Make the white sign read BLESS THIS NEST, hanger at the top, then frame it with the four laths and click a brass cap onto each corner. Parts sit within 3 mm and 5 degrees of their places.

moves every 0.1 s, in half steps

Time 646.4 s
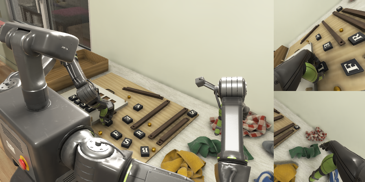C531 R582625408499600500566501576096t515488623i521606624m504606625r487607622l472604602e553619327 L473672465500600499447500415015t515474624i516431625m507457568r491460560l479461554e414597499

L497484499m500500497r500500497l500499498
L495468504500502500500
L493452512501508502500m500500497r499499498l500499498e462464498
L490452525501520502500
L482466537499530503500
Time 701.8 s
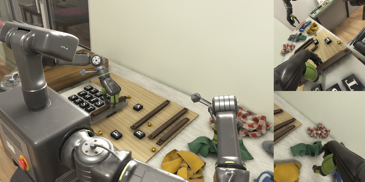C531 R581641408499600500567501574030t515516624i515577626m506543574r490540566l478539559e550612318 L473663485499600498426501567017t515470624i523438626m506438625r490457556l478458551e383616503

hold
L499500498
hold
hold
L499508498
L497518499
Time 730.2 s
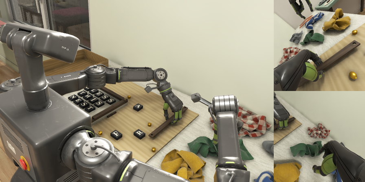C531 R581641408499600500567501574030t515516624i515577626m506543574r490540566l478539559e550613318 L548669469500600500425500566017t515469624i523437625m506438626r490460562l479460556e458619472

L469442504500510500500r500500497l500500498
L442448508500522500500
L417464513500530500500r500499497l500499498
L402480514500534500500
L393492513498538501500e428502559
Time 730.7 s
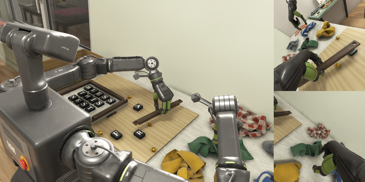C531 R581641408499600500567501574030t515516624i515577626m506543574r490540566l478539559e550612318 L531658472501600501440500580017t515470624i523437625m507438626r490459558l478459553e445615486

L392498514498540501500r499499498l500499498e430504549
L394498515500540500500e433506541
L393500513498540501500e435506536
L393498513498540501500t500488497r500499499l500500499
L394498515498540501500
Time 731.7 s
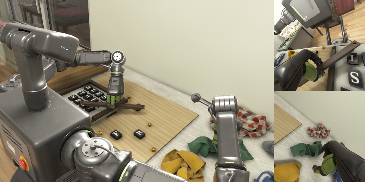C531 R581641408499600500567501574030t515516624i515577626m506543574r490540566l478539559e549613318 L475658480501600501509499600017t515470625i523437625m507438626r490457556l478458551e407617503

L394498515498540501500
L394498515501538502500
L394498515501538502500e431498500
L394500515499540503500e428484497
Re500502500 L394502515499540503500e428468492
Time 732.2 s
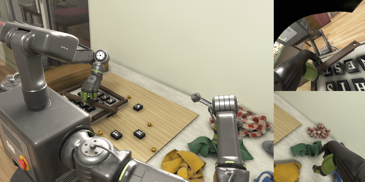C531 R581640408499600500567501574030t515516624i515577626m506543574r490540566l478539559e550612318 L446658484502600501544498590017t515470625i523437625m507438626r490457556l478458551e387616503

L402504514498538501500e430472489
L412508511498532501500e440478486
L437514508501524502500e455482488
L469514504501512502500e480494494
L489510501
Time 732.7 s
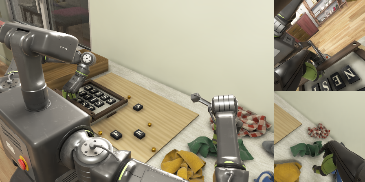C531 R581641408499600500567501574030t515516624i515577626m506543574r490540566l478539559e550613318 L427661487502600501565498576017t515470625i523437625m507438626r490457556l478458551e373611500

hold
hold
hold
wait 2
L500500500
L502500499
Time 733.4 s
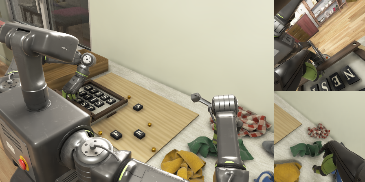C531 R581641408499600500567501574030t515516624i515577626m506543574r490540566l478539559e550613318 L427662487501600501565499576017t515470625i523437625m507438626r490457556l478458551e373611500

hold
hold
hold
L495500498499502498500
L494502496498504496500
L495504498
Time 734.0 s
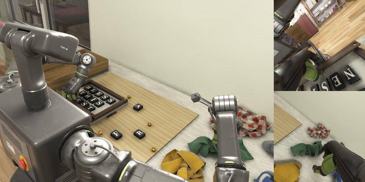C531 R581641408499600500567501574030t515516624i515577626m506543574r490540566l478539559e550613318 L427662486502600500566498575017t515470625i523437625m507438626r490457556l478458551e373612500

L497506499
L499506498
L499506498
L500504500
L501502502
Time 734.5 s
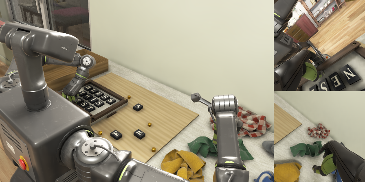C531 R581641408499600500567501574030t515516624i515577626m506543574r490540566l478539559e550613318 L427664486502600500567498575017t515470625i523437625m507438626r490457556l478458551e373612500

L497502499
L493504495
hold
Lt499487496m500506498
hold
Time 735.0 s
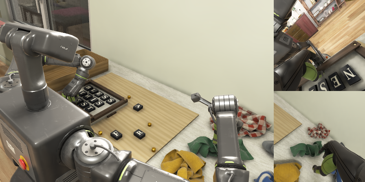C531 R581641409499600500567501574030t515516624i515577626m506543574r490540566l478539559e550613318 L427665486503600500567498575017t515470625i523438625m507439625r490457556l478458551e372613500

hold
L496502497
L497504499
L497510499
L499514498t500490498i500503500m499504499
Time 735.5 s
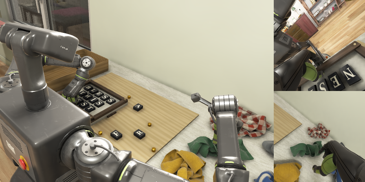C531 R581641408499600500567501574030t515516624i515577626m506543574r490540566l478539559e550613318 L427667486503600500566498575017t515470625i523438625m507439626r490457556l478458551e372613500

L499510498t500497500i500501500m500501500
L497504499t500501500i500499500m500499500
Lt500503500i500497500m500497500
Lt500504499i500496499m500496499
Li500498500
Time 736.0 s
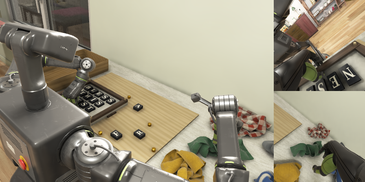C531 R581641408499600500567501574030t515516624i515577626m506543574r490540566l478539559e550613318 L427668486502600500567498575023t514473625i524435625m507436626r490457556l478458551e372614500

Lt500501500m500497500r500500501l500500501
L499496498m500498500r500500503l501502503
L499488498t500499500i500499500r500501504l501503504
L501478497r500502507l500501503
L509468491500492500500r500501504l500500502
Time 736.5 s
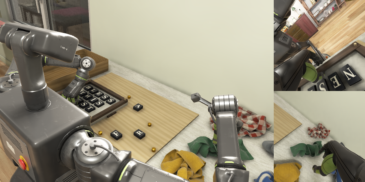C531 R581641408499600500567501574030t515516624i515577626m506543574r490540566l478539559e550613318 L427666486503600500567498575026t515474624i524434625m507433625r490459560l478461555e373613500

L517464481500482500500t500501500i500498500m500499500r500499504l500500502
L527474469500472500500r500500502
L536488463500464500500r500501503l500500502
L538496460500462500500l501500502
L538500460498462501500e512492503
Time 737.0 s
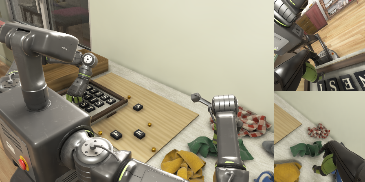C531 R581641408499600500567501574030t515516624i515577626m506543574r490540566l478539559e550613318 L435661478502600501544498590028t514475624i524432625m507432625r490460565l478460557e376612501

L538500460498462501500l501500502
L538498460499460498500
L538498460499460498500
L538498460499462498500
L538498460500462500500l500501500
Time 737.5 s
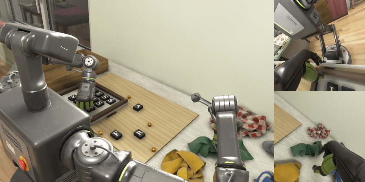C531 R581641408499600500567501574030t515516624i515577626m506543574r490540566l478539559e550613318 L446661467501600500509499600028t514475624i524432625m507432625r490460566l479460559e379611502

L538498460500462500500
L538498460499462498500
L536498460499462498500e512488501
L536498460500462500500
L538500460500462500500
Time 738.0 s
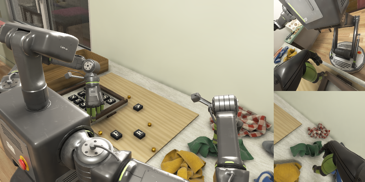C531 R581641408499600500567501574030t515516624i515577626m506543574r490540566l478539559e550613318 L457661456500600501473500596028t514475624i524432625m507432625r490460566l479461559e383609502

L538502460499460498500
L535504461499462498500
L527512469499470498500
L520522477500478500500
L508522489
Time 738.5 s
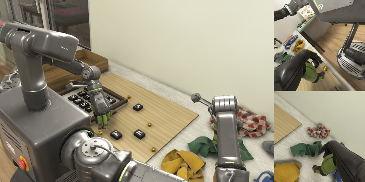C531 R581641408499600500567501574030t515516624i515577626m506543574r490540566l478539559e550613318 L467664447500600500445500584028t514475624i524432625m507432625r490460566l479461559e390608503

L501516497
L498508501501500497500
L496502500
hold
hold
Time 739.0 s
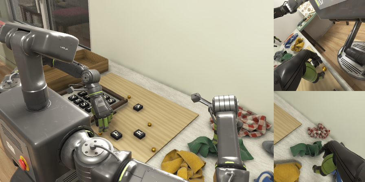C531 R581641408499600500567501574030t515516624i515577626m506543574r490540566l478539559e550613318 L467666446501600501444500583028t514475624i524432625m507432625r490460566l479461559e390609503

L500506500e504498500
L500516500e503498501
L500524500
L497524499498498501500t501495500i500504500m500505500
L497518499
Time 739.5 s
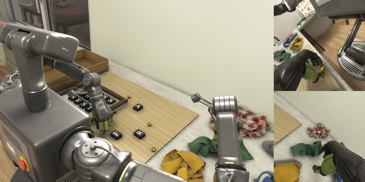C531 R581641408499600500567501574030t515516624i515577626m506543574r490540566l478539559e550613318 L467671446500600500444500583027t515474624i524432625m507432625r490460566l479461559e391610503

L498510501499500498500t500495500m500505500
Lt500496500i500504500m500505500
L497500499t500496500i500504500m500505500
Lt500496500i500504500m500505500
Lt500496500i500504500m500505500
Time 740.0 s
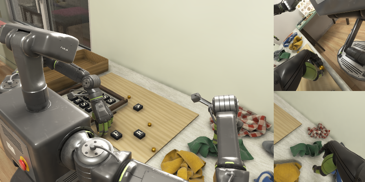C531 R581641408499600500567501574030t515516624i515577626m506543574r490540566l478539559e550613318 L467673446501600500444501583013t515468625i524439625m507440626r490460566l479461559e391611503

L497496499t500501500i500504500m499500500
L498488501t500497499i500501500m500502499
L498478501t501492497i499501499m500503498r500500499l500499499
L496460502t501487497i499502499m500505498r500500497l501500497
L492448506500498500500t501491498
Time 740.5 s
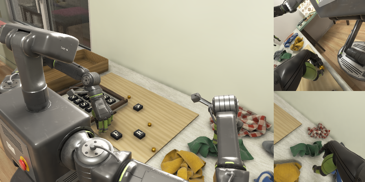C531 R581641408499600500567501574030t515516624i515577626m506543574r490540566l478539559e550613318 L467668447501600500444501583011t515466624i524439625m507442625r490460565l479461558e390609503

L474454530501486502500t500493498i499504499r500500497l501499497
L458466556501476502500r500500497l501500497
L449482564500472500500l500500498e402498480
L452494561502472499500r500500497l500500498
L463498544500480500500
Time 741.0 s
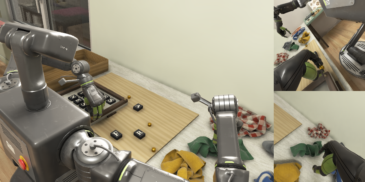C531 R581640408499600500567501574030t515516624i515577626m506543574r490540566l478539559e550613318 L457660460501600500428501570010t515466624i523439625m506442625r490460560l479461554e370608499

L477500526501488502500t500491497i500505498r500499497l500499498
L490498511l500499498
hold
Lt501491498i499504499r500499498l500499499
hold
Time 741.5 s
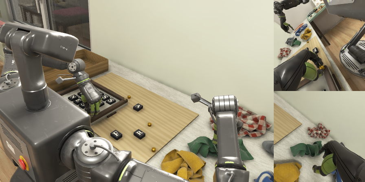C531 R581641408499600500567501574030t515516624i515577626m506543574r490540566l478539559e550613318 L454660463500600501425500566010t515466624i524440625m506442625r490459557l478459552e365609497

L500500500
L500504500r499498499l500499499
L502510499
L502512499
L500512500t501493498i499504499m500504498
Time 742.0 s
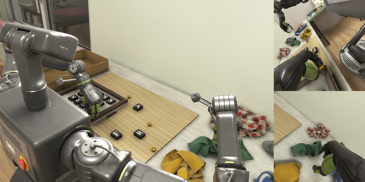C531 R581641408499600500567501574030t515516624i515577626m506543574r490540566l478539559e550613318 L455662463500600501425500566010t515466624i524440625m506442625r490457556l478458551e366609498

L498510501t500498500i500501500m500501500
L498508501t500501500i500499500m500499500r500501500
Lt500503500i500496500m500496500
Lt500505500i500494500m500494500
Lt500506500i500494500m500492500r500500503l500500503
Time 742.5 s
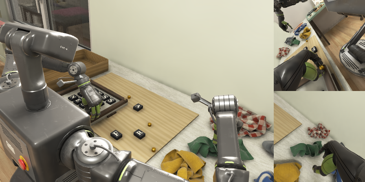C531 R581641408499600500567501574030t515516624i515577626m506543574r490540566l478539559e550613318 L455664463500600501425500566017t515469625i524436625m507439625r490458556l478458551e366610498

Lt500504500i500498500m500495500r500501504l500501504
Lt500501500r500502507l501503506
L499496498r500500504l501502503
L499490498r500500504l500500502
L499482498r500500502l500500502
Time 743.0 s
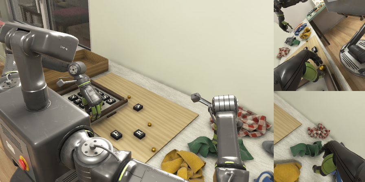C531 R581641408499600500567501574030t515516624i515577626m506543574r490540566l478539559e550613318 L455664463500600501425500566024t515473625i524434625m507434625r490459563l478460556e366610498

L508478494r500500502
L518480487r500500502
L521488483r500500502l501500501
L517496485l501500501
L509504491
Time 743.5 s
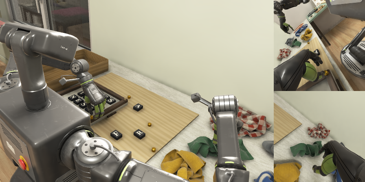C531 R581641408499600500567501574030t515516624i515577626m506543574r490540566l478539559e550613318 L459660460500600501425500566024t515473625i524434625m507434625r490459566l479460559e371608499

L501508497l500501501
L498514501e498498501
L498520501
L497526499
L496532500
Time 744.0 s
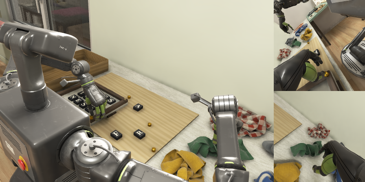C531 R581640408499600500567500574030t515516624i515577626m506543574r490540566l478539559e550613318 L460661460500600502424499565024t515473624i524434625m507434625r490459566l478461560e372607500

L496532502497500499500t500499500
hold
hold
hold
L496512502
L498496501t499502501i500497500m500498500
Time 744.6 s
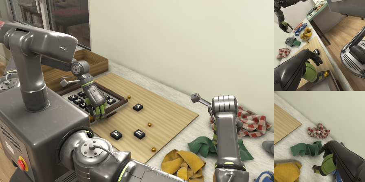C531 R581641408499600500567500574030t515516624i515577626m506543574r490540566l478539559e550613318 L459661460499600502424498565023t515472624i524434625m507434625r490459566l478461560e373607500

L511492495496494497500t500503501
L526494485498486496500i500498500
L548496470499478498500
L568498461499470498500e581472512
L577500457499464498500e596466507
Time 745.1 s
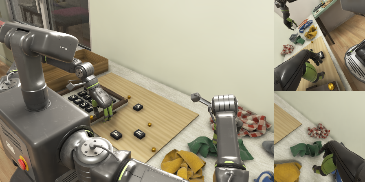C531 R581640408499600500567501574030t515516624i515577626m506543574r490540566l478539559e550613318 L470661454500600500415500553028t515475625i524431625m507432625r490459566l478461560e384604502

L579498458499462498500
L579498456499462498500
L577498457501462497500
L578498458501462497500
L579498458499462498500
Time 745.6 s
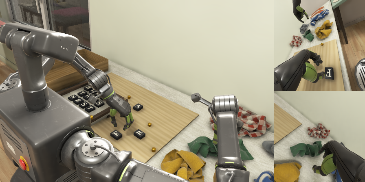C531 R582641408499600500567501574030t515516624i515577626m506543574r490540566l478539559e550613318 L492661443500600500402500520028t515475625i524431625m507432625r490459566l478461560e413598500

L579498456500462500500e609492463
L577498457500464500500e607490451
L578498458501464497500e598494446
L577498457501462497500e595500439
L577498457500462500500e592502429
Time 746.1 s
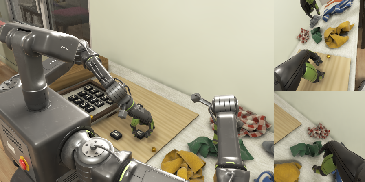C531 R581641408499600500567501574030t515516624i515577626m506543574r490540566l478539559e550613318 L514661431500600500401500485028t515475625i524431625m507432625r490459566l478461560e442597486

L571500459500466500500e581518433
L549514472501476497500e556542455
L523526487501488497500e531556481
L505524497e512544497
L497516499e504530500
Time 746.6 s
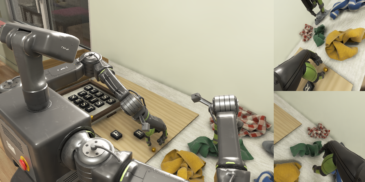C531 R581641408499600500567501574030t515516624i515577626m506543574r490540566l478539559e550613318 L526665424500600500406500467028t515475625i524431625m507432625r490459566l478461560e454607476

L496506500e501518502
Le502508499
hold
hold
hold
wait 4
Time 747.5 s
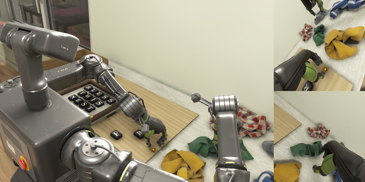C531 R581641408499600500567501574030t515516624i515577626m506543574r490540566l478539559e550613318 L526666424500600500406500467028t515475625i524431625m507432625r490459566l478461560e455609477

L496506500
L496516500e501528502
L497522499e501542502
L497524499t500493500i500505500m500505500e500550500
Re499498498 L497520499e500542500
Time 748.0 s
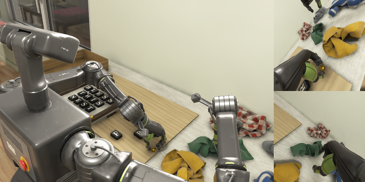C531 R581641408499600500567501574030t515516624i515577626m506543574r490540566l478539559e550613318 L526672424500600500406500467023t515472625i524434625m507434625r490459566l478461560e454617477

L497510499t500493500i500505500m500505500e501526497
L497502499t500494500i500505500m500506500e501516497
Lt500494500i500505500m500505500e500504500
Lt500494500i500505500m500506500
Lt501497498i500501499m500501499
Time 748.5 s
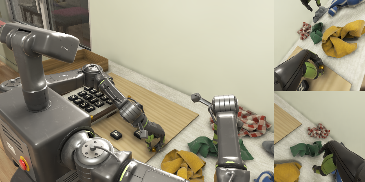C531 R581641408499600500567501574030t515516624i515577626m506543574r490540566l478539559e550612318 L526673424500600500406500467011t515466626i524439626m507440626r490459566l478461560e454620477

Lt501492497i499503499m499503498r500500499l501499499
L497488499t501488496i499505498m499504497r500500497l501500497
L498476501t501487496i499506498m500505498
L496458502i499507498m500505498r500500497l501500497
L495444507r500500497l501499497
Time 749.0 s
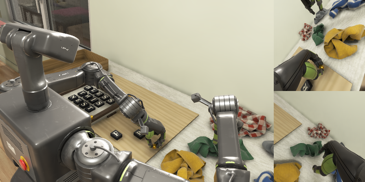C531 R582641408499600500567501574030t515516624i515577626m506543574r490540566l478539559e550612318 L525666425500600500405500467009t515464624i524439626m506441625r490460563l479461556e454618478

L486444531500494500500
L474454557498488501500t501489497r500500497l500500498
L464472582498486501500r500500497l500500498
L457486596500484500500e436488553
L455494601500482500500r500499497l500499498
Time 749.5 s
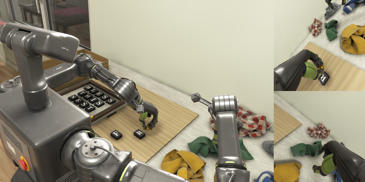C531 R581641409499600500567501574030t515516624i515577626m506543574r490540566l478539559e550612318 L517658444500600499410500456009t515464625i524439626m506441625r490460559l479460553e443613488

L457496600500480500500
L457498600500480500500
L457498600500482500500
L455498601500482500500r499499499l500499499e428498530
L455498601501482502500e430496525
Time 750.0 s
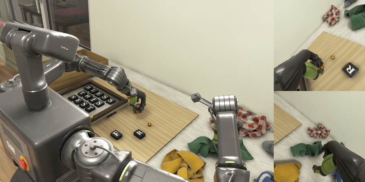C531 R581641408499600500567501574030t515516624i515577626m506543574r490540566l478539559e549612318 L506658472501600499419500441009t515464625i524439626m506441625r490458557l478459551e422614499

L455498601503480501500e433502521
L457498600500480500500e434504516
L457496600500482500500e437500512
L456504599501482502500e438500510
L461500585502484499500
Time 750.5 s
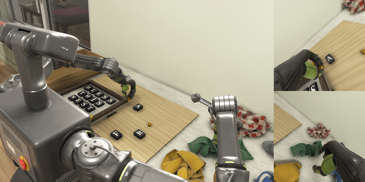C531 R581641408499600500567501574030t515516624i515577626m506543574r490540566l478539559e549612318 L494658499500600499431500427009t515464625i524439626m506441625r490458556l478459551e404614503

L470502567502486499500
L482506537
L493512512500498500500
hold
hold
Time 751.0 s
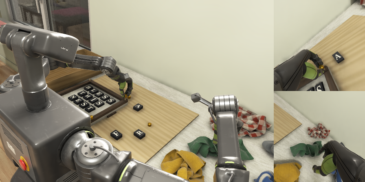C531 R581641408499600500567501574030t515516624i515577626m506543574r490540566l478539559e549613318 L491660506501600500435500424009t515464625i524439626m506441625r490458556l478459551e399615504

hold
hold
L496500497
L496502495
L494504496
L495506498i498508497r500499499
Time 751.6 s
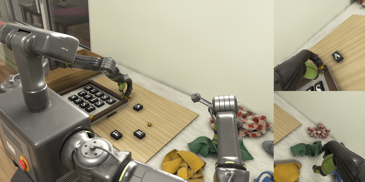C531 R581641408499600500567501574030t515516624i515577626m506543574r490540566l478539559e549613318 L491661506501600500435500424009t515464625i524439626m506441625r490458556l478459551e399615504

L497508499
L497510499t501492497i499506498m500503499r500499500
L498508501t501497499i500501500m500501500r500500501
L497506499t500501500i500498500m500499500r500501500
L497504499t500503500i500496500m500497500
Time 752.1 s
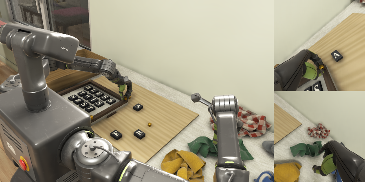C531 R581641408499600500567501574030t515516624i515577626m506543574r490540566l478539559e549613318 L491664506500600500435500424012t515466625i524438626m506440625r490458556l478458551e399617504

Lt500505500i500495500m500495500
Lt500507500i500494500m500493500r500500503l501502502
Li500498500m500495500r500501504l500502505
Lm500498500r500501507
L498496501t501501500
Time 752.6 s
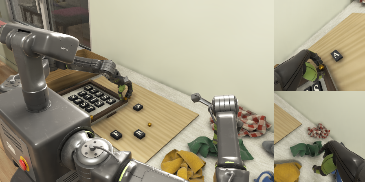C531 R581641408499600500567501574030t515516624i515577626m506543574r490540566l478539559e549613318 L491664506500600500435500424025t514473625i524433625m506433625r490459562l478461555e399617504

L497488499r500501504l500499503
L498480501r500500502
L505478511r500500502l501500502
L513480523r500500502
L514488524l501500501
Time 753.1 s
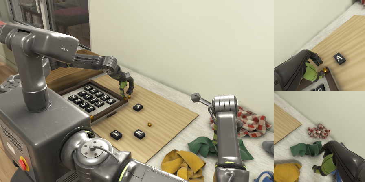C531 R581641408499600500567501574030t515516624i515577626m506543574r490540566l478539559e549613318 L493660509500600500435500424024t515473625i524433625m506433625r490460565l479460558e400615503

L512496521l500500501
L506502513
L500506504l500501501
L497514499
L497518499
